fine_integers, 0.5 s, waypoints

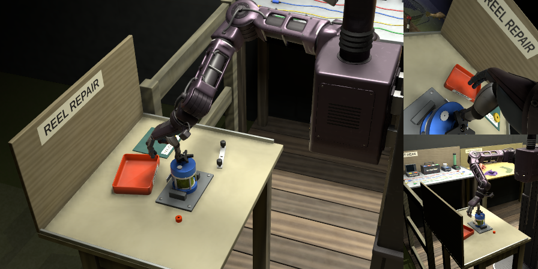R 523 6 115, 0 0 -100, 100 9 0, 54, tips 8 7 104, 20 74 106, 5 74 106, -8 34 55, -18 33 50. Base. Camera -99 1067 1075, 35 -73 -59, -92 -39 -6
52296,553,11483,21157,23196,-4,5356,836,749,10416,2003,7367,10560,534,7362,10562,-786,3361,5506,-1778,3304,5016,0,0,0

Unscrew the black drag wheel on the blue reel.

48851,-928,11487,21136,23179,21,5657,1488,438,10425,2000,7385,10560,531,7380,10564,-787,3362,5510,-1731,3315,4991,18,8,7
